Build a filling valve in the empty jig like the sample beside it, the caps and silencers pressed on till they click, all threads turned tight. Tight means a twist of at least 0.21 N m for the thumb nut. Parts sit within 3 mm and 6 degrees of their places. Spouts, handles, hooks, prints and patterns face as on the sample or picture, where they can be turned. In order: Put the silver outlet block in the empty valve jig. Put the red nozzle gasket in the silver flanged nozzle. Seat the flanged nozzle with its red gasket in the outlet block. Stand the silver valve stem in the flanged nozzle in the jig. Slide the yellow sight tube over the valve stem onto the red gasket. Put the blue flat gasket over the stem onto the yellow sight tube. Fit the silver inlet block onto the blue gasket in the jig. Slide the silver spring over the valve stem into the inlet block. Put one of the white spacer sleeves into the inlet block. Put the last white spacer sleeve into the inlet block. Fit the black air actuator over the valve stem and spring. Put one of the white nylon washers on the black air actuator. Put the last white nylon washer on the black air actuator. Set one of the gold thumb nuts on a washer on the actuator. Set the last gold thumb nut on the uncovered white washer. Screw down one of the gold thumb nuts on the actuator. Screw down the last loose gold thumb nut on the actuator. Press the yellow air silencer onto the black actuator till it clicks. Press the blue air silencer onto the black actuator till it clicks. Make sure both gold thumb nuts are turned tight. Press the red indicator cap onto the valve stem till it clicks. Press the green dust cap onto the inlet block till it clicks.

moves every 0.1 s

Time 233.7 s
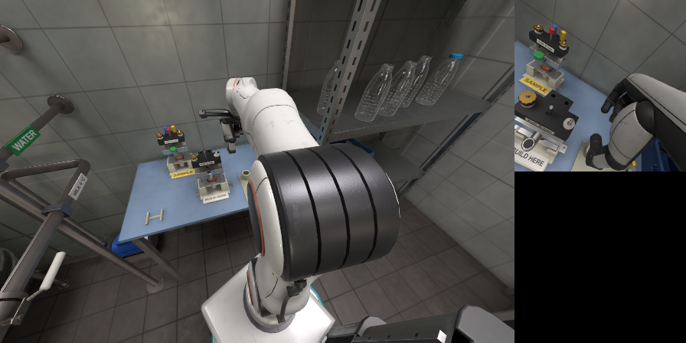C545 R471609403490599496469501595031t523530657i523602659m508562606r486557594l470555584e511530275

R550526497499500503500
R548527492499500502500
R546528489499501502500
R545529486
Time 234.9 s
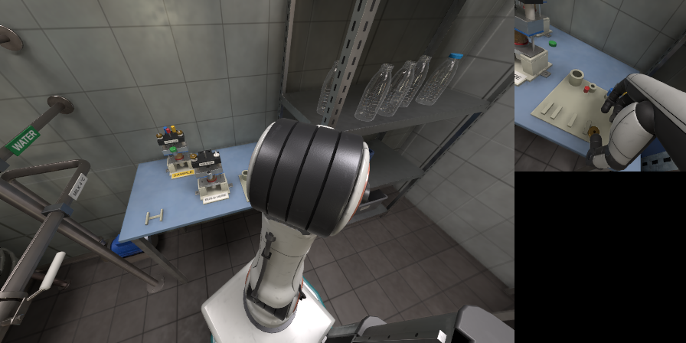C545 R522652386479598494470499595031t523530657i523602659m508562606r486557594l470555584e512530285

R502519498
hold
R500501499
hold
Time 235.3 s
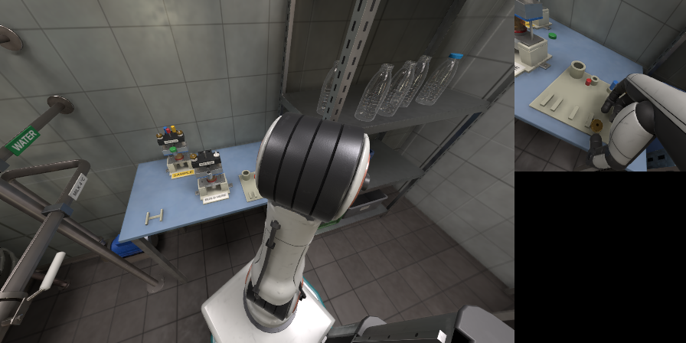C545 R522657386480598493470500595031t523530657i523602659m508562606r486557594l470555584e514530288

hold
R499506501t501505497i501496497
R499512501
R499512500t501504498i501496498
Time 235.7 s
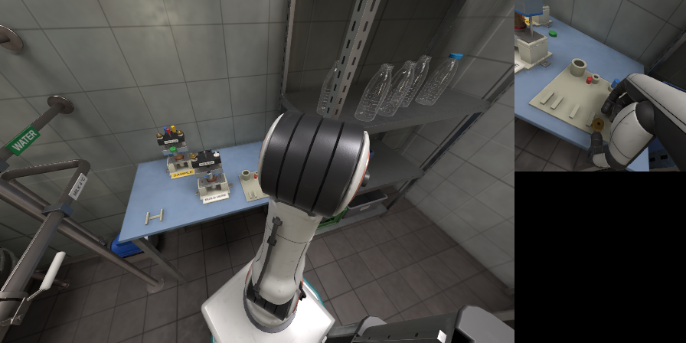C545 R522660386480598493470501595026t523534655i524599657m508562606r486557594l470555584e515531290

R499509500
R499505500t500501500
Rt500502500
Rt500505499i500497499m501500497r500501498l500500498
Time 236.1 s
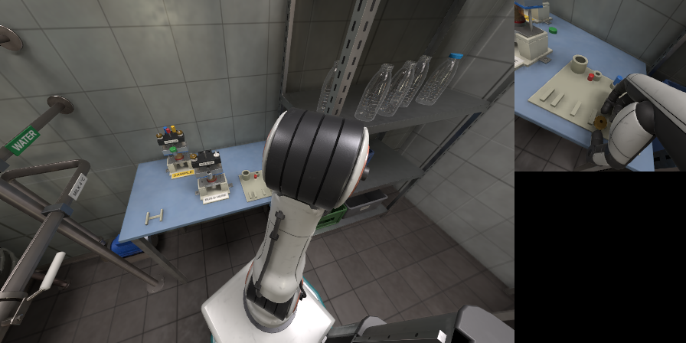C545 R522663386480598493470501595023t524536655i524598656m508562606r486557594l470555584e516531292

Rt500501500i500499500m501500500r500501500l500500501
Rt500501500i500498500m500500501l500500501
Rt500503501i500496501r500500501
Rt501503500
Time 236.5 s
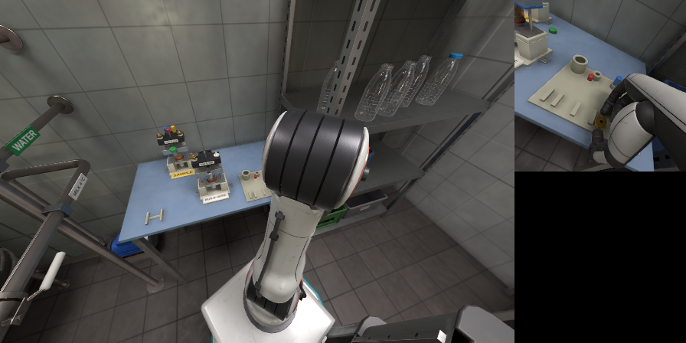C545 R522663386480598493470500595017t524540655i524594657m509562605r486558594l470555585e516531292

Rt501503500i501495500
Rt501503500i501495500
Rt500502500i501495500
Rt500502500i500495500
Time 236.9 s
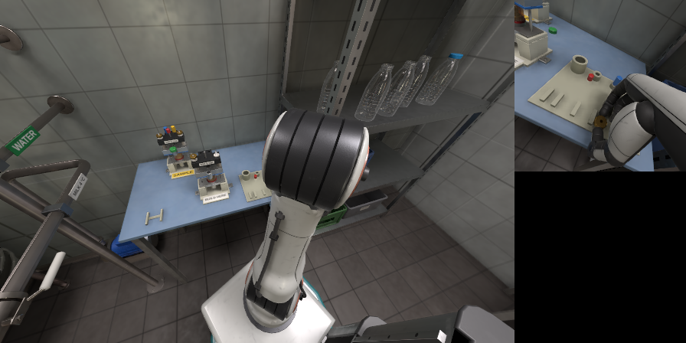C545 R522663386480598493470500595012t524542655i525589657m509562605r486557594l470555585e516531292

Rt500499499i500498499
R500500499t500502498i500497498m500500497r500500497l501500498
Rt501505498i501495497m500499495r500500496l501501496
Rt501506498r500500496
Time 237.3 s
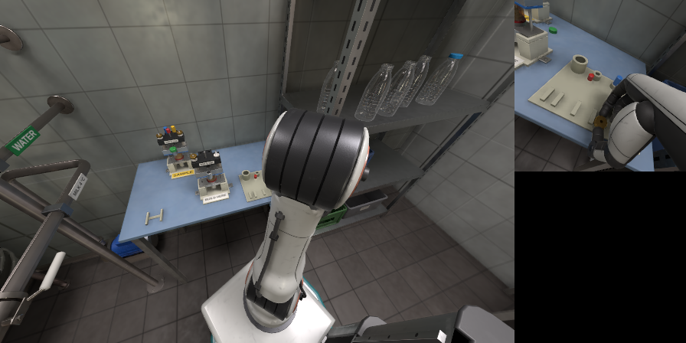C545 R522663386480598493470500595011t525543654i525588656m509561602r486557591l470556582e516531292

Rt501507498i501494498m500500495r500500496l501501496
Rm500500495r500500496l501501496
Ri501493498m500500496r500500496
Rt500506498m500500496r499501496l500501497
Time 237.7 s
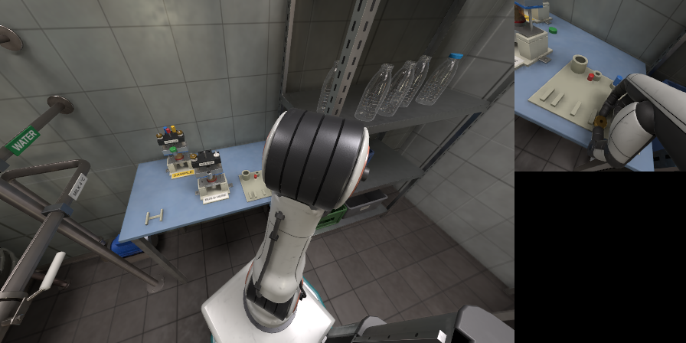C545 R522663386480598493470500595010t525543654i525587656m509561596r486557586l470557577e516531292

Rm500500496r499501496l500501497
R500498500m500500496r500501496l500501497
R500496500m500501496r500501496l500501497
R500494500
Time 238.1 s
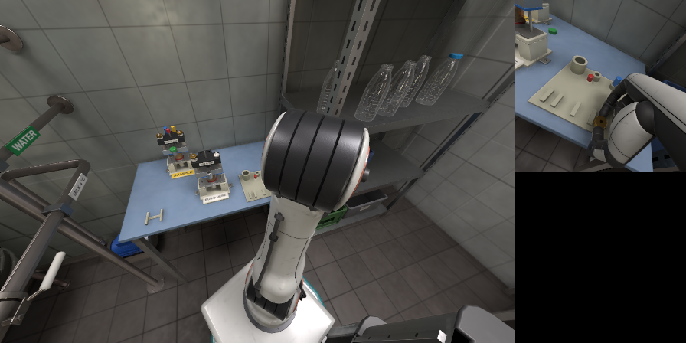C545 R522662386480598493470500595010t525543654i525587657m509562590r486559581l469559573e515531291

R499493500m500502498r499502498l500501498
R497487500
R494479500
R488472501
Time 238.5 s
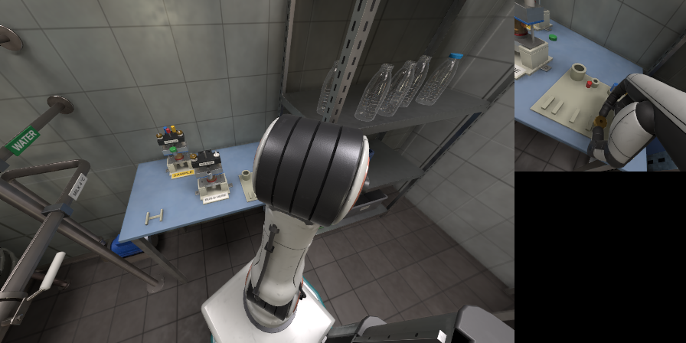C545 R520655386480598494470500595011t525543654i525587657m509564589r486560580l469560572e513530287

R480469502500501500500
R472465503
R467462503500501500500
R463462504500502501500
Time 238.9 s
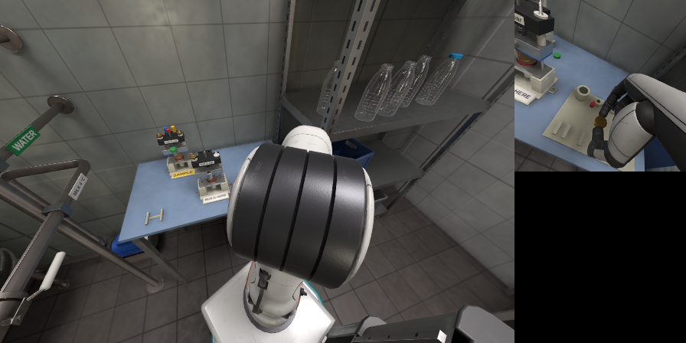C545 R508639388481598494472500596011t525543654i525587657m509564589r486560579l469560572e508530275

R460462504500502501500
R459464504499502501500
R459465504
R458466505500502501500
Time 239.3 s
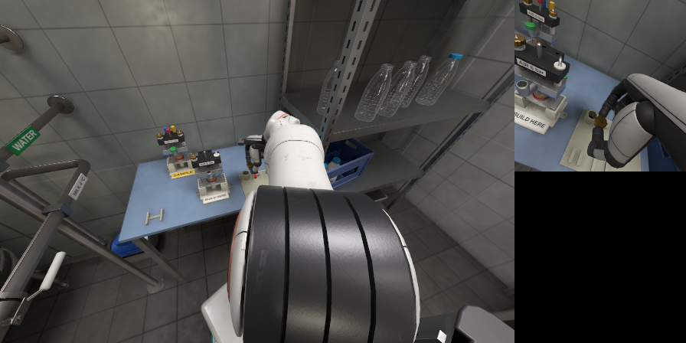C545 R490623390481598494475501597011t525543654i525587657m509564589r486560579l469560572e509532265

R458467505
R457467505500502501500
R458469505500502501500
R461472504500502501500
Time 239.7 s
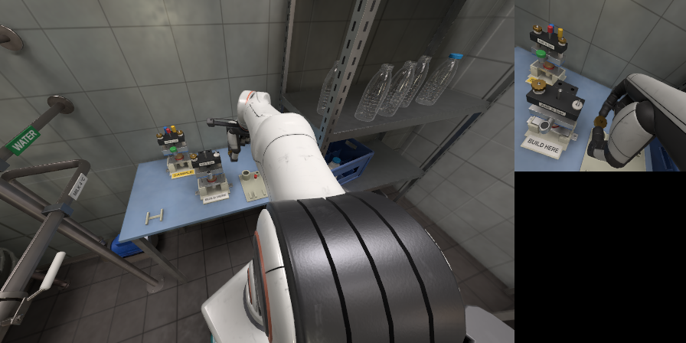C545 R471610392481598495478501598011t525543654i525587657m509564589r485560579l469560572e513532263

R466478503
R471482503500501502500
R477488503
R484496502500501501500
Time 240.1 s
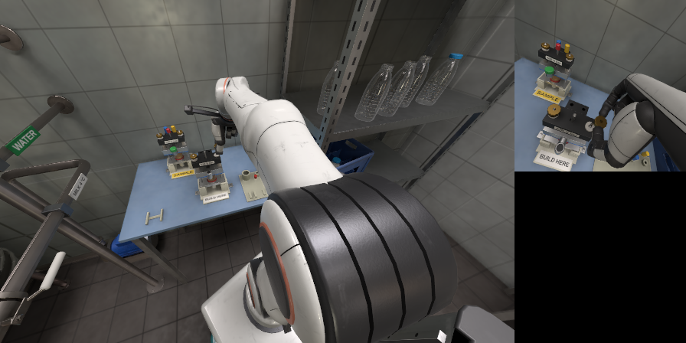C545 R459603393480598495479501598011t525543654i525587657m509564589r486560579l469560572e515531266

R490503501
R495504500
hold
hold
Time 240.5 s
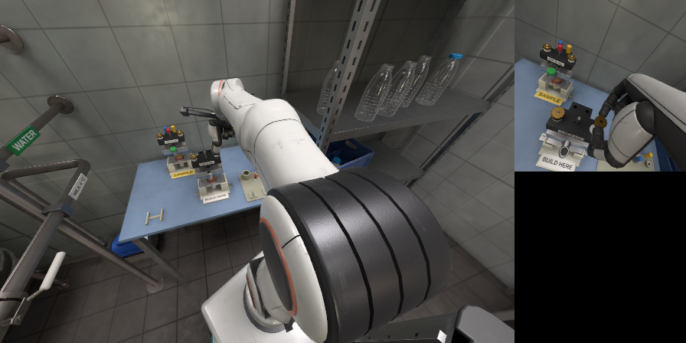C545 R457604393480598495480501598011t525543654i525587657m509564589r485560579l469560572e515531268

hold
R501500500
R501502500
R501504500
R501505500
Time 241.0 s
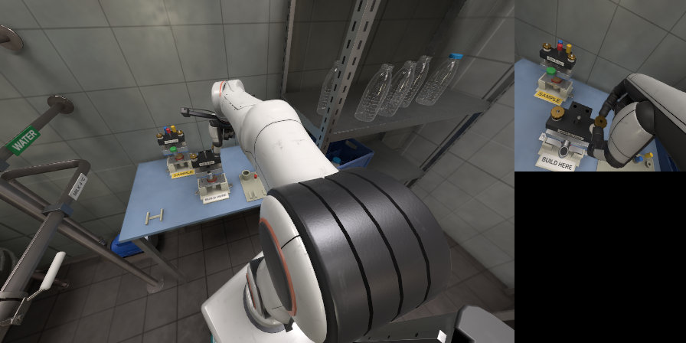C545 R457605393480598495480501598011t525543654i525587657m509564589r485560579l469560572e515531268

R501506500
R500506499
R500505499
R500504500501500500500
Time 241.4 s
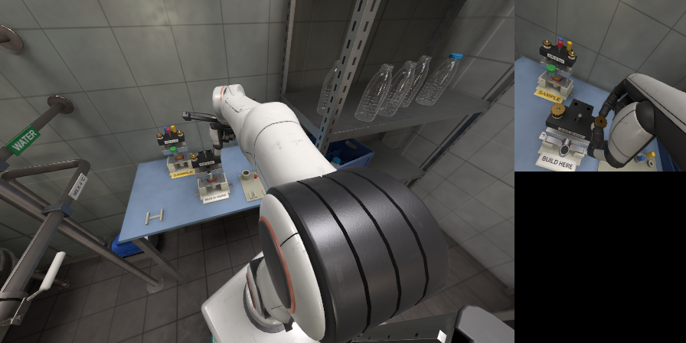C545 R457608393480598495480501598011t525543654i525587657m509564589r486560579l469560572e515531268

R501504500
R501505500
R501505500
R500505500
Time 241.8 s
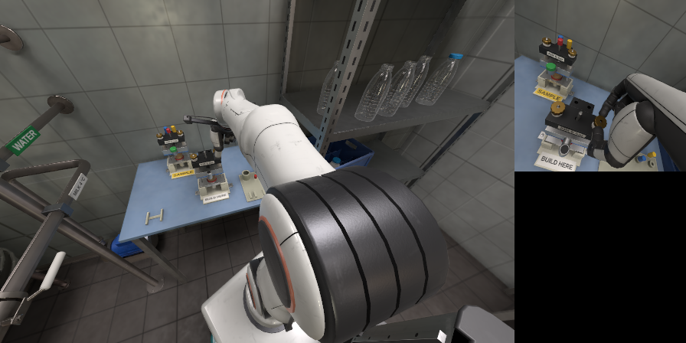C545 R458610393480598496480500598011t525543654i525587657m509564589r486560579l469560572e514531268

R500503500
hold
hold
R501499500
hold
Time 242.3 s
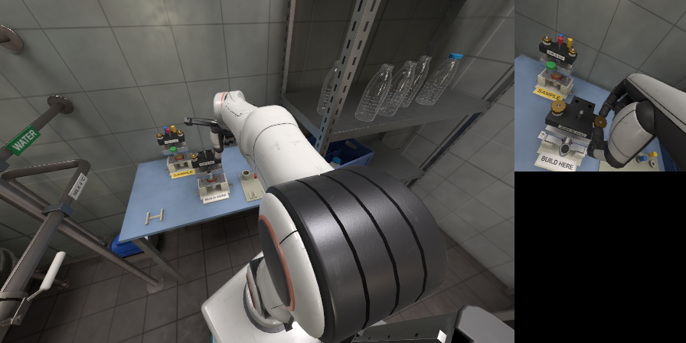C545 R458611393480598496480500598013t525542655i525587657m509564589r485560579l469560572e514531268

Rt500503499i501496498
Rt500501500i500499500
Rt500499500i500501500
Rt500499500i500502500
Rt500498500i500502500
Rt500497500i500503500
Rt499496500i499503500
Rt499499500i499503500m500499505r500498503l500499502
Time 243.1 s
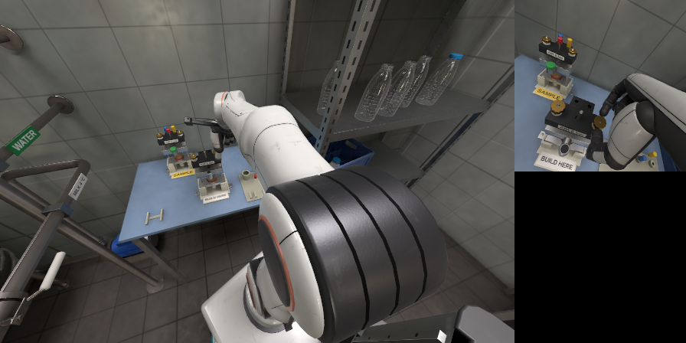C545 R458611394480598496480500598019t525538655i525592657m509564589r486560580l469560572e514531268

Rm500498510r500497509l501497508
Rt500502500m500498511r500498508l501498505
Rm500500509l502497505
Rm500500506r500500503l501498504
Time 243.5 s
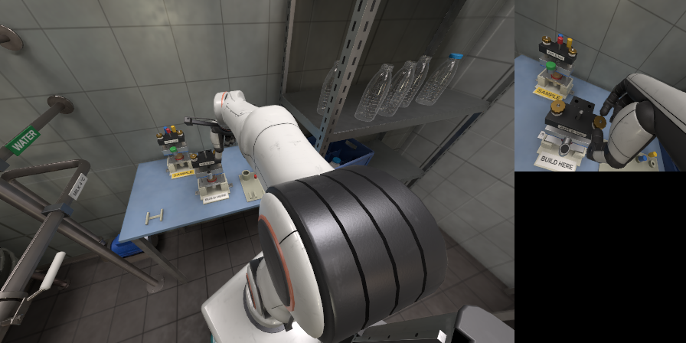C545 R458611393480598496480500598017t524540655i524593657m509562602r486557588l470556579e514531268

Rr500500503l501498504
Rm500500502r500500503
Rr500500503l500500502
R500497499r500500503l500501502
R500490499
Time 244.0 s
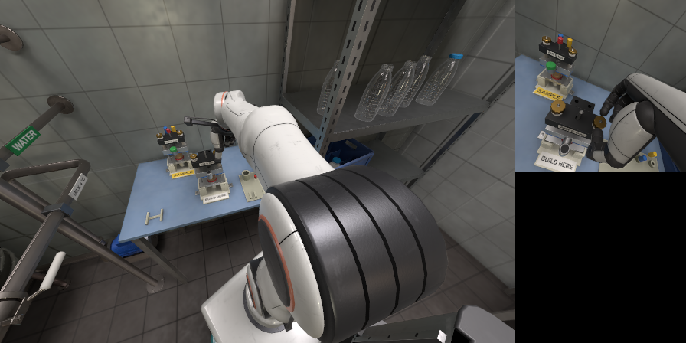C545 R458611393480598496480500598017t524540655i524593657m509561605r486557593l470555584e514531268

R500482500
R500478500
R501481500
hold
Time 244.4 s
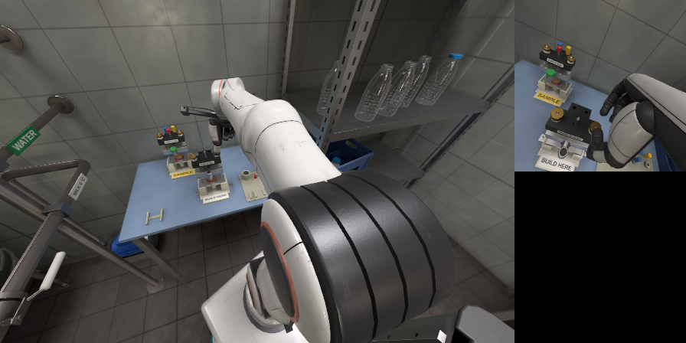C545 R458603393480598496480500598017t524540655i524593657m509561605r486557594l470555584e515531267

R500498500
hold
hold
Rt500499501i500502502
Rt500492510i498511512
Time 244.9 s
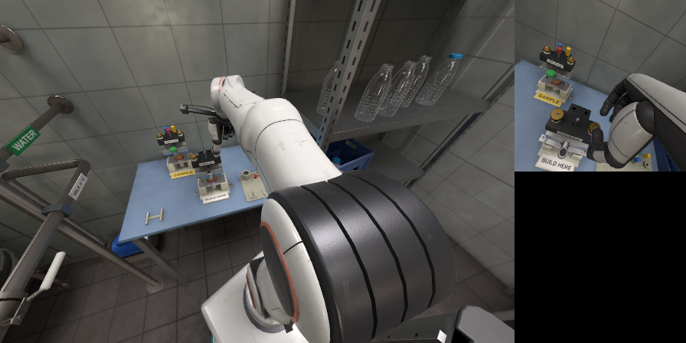C545 R457602393480598496480500598017t524540655i524594658m509561605r486557594l470555584e515531267

Rt499474520i496531520
Rt500458519i497542516
Rt498460509i500534506
Rt498472500i502521498
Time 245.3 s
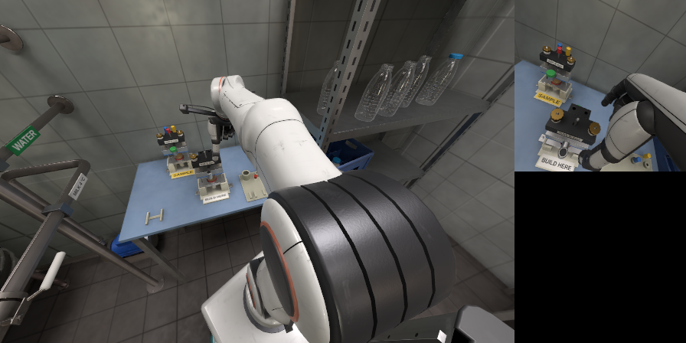C545 R457602393480598496480500598082t524497677i520640678m509562605r486557594l470555584e515531267

Rt498487498i501509498
hold
hold
hold
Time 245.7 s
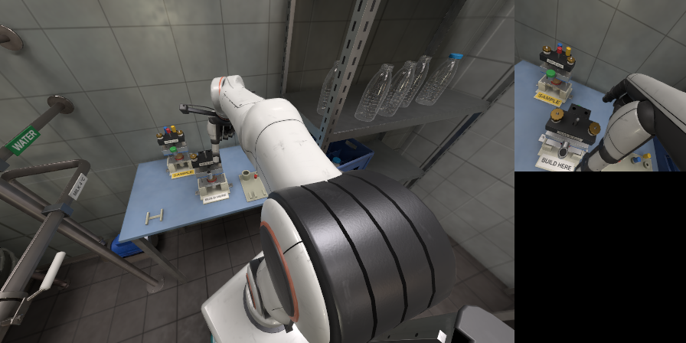C545 R457602393480598496480500598099t521485675i522647677m509562605r486557594l470555584e515531267

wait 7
Rt500504501i500499500
Rt500510501i500494501
R500499500500500499500t500515501i500489501
R500499500500499499500t500513500i500492499
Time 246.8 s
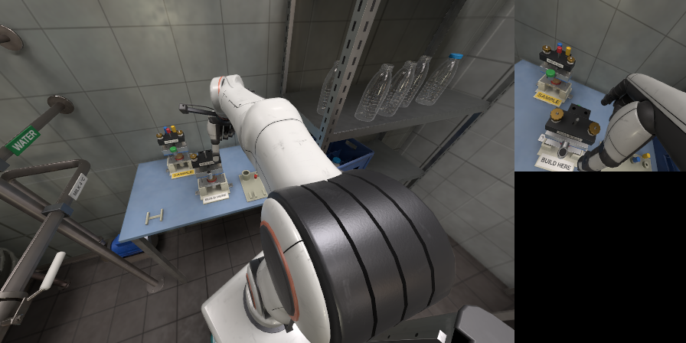C545 R457602394481598496480500598079t522498677i522635679m509562605r486557594l470555584e515531267

R500500500500499499500t500512500i500493499
R500500500500499498500t500512500i500493499
Rt500513500i500488500
R500500500501499499500t500511500i500489500
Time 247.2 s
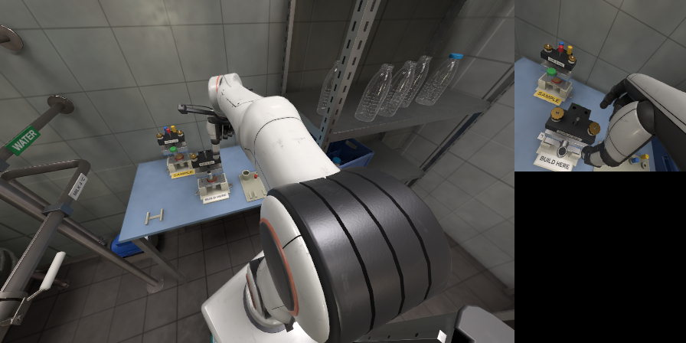C545 R457602394483598496478501598058t522514677i522623678m509562605r486557594l470555584e515531268

R500500499501499498500t500510500i500488500
Rt500510500i500488500
R500500500500499498500t500509500i500488500
R500500500501499498500t500509500i500488500
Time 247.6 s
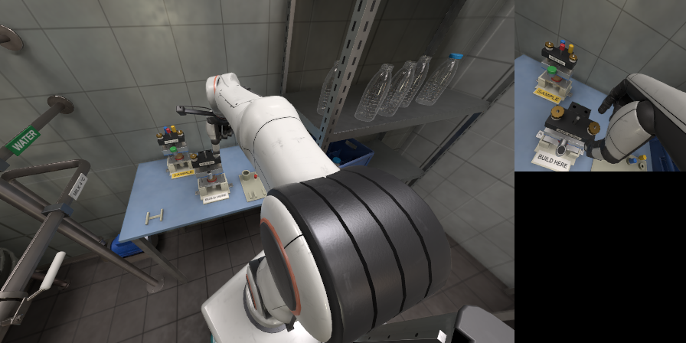C545 R457603394486599496477500597038t522526677i522608678m509562605r486557594l470555584e515531268

R500500500501499498500t500509500i500488500
R500499499501499498500t500509500i500488500
R500500500500499498500t500509500i500495500
R500500500500499498500t500503500i500496500
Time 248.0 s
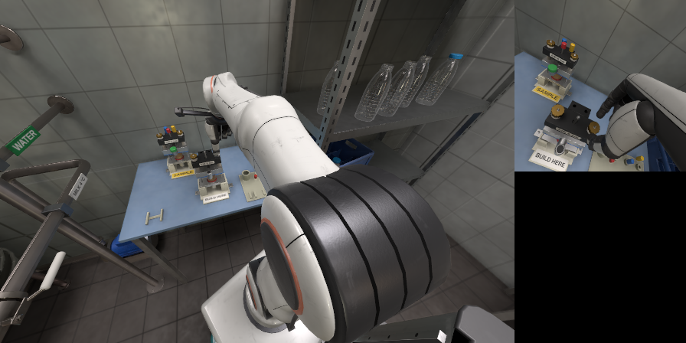C545 R457603393489599497475500597021t522537677i522596678m509562605r486557594l470555584e515531268

R500500500501499498500t499503500i499498500
R500499499501499497500t500502499i500494499r500500499
R500499499501498497500t500502500i500499500r501500500
R499500500r500500501
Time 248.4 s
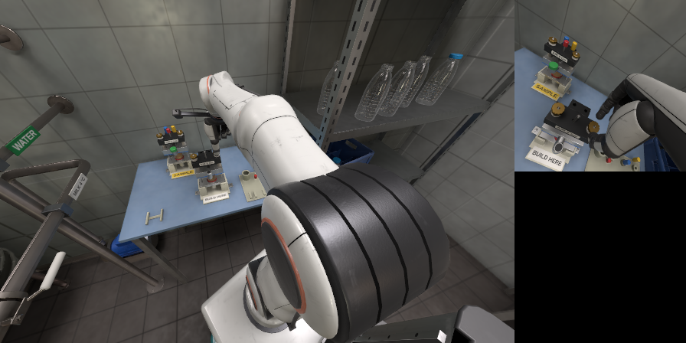C545 R457603393493600498473500596018t521539676i522593678m509562605r486557594l470555584e515531268

R499500500500499498500r500500501
R500500500500499498500r499500500
R500500500501499498500
R500500499501499498500
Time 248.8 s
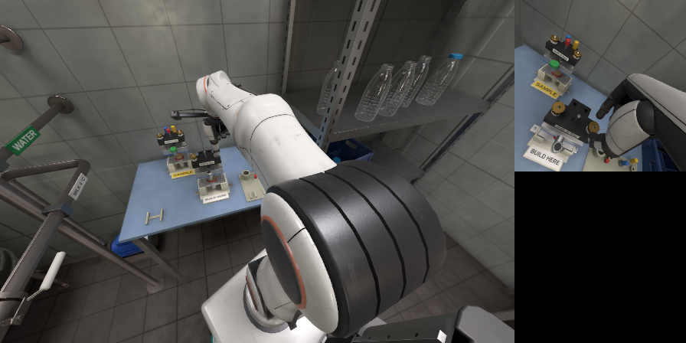C545 R457603393496600499472500596018t521539677i522594678m509562605r486557594l470555584e515531269

R500500499500499498500
R500500500500499498500
R500500500501499498500
R500500499501499498500
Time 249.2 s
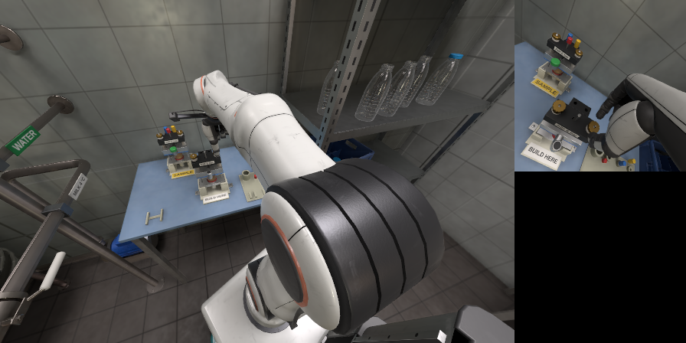C545 R457603393499600500470500596018t521539677i522594678m509562605r485557594l470555584e515531269

R500501499
R500502500
R500502500
R500502500
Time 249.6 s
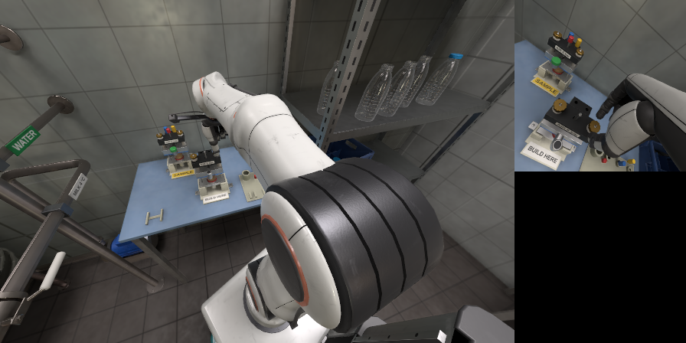C545 R457604393500600500470500595018t521539677i522594678m509562605r485557594l470555584e515531270

R501502500
R501502500
R500502500
R500502500
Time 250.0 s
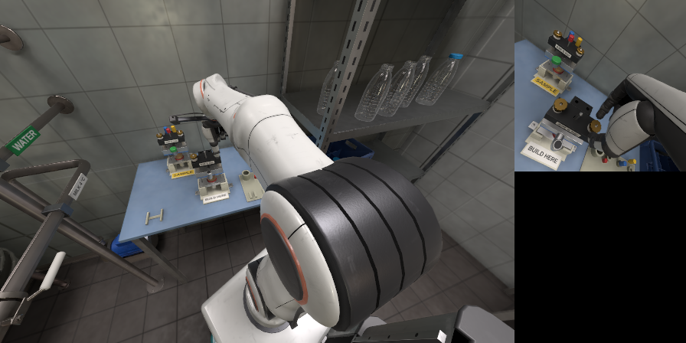C545 R457605393500600500470500595018t521539677i522594678m509562605r485557594l470555584e515531270

hold
R501501499
hold
R500501500
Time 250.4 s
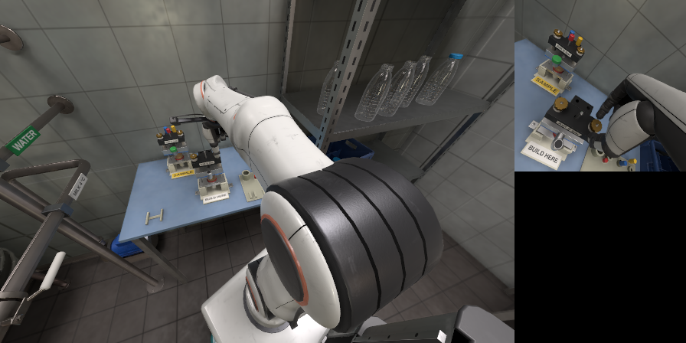C545 R457606393500600500470500595018t521539677i522594678m509562605r485557594l470555584e515531270

hold
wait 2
Rt500505500i500494500
hold
Rt500505500i500494500
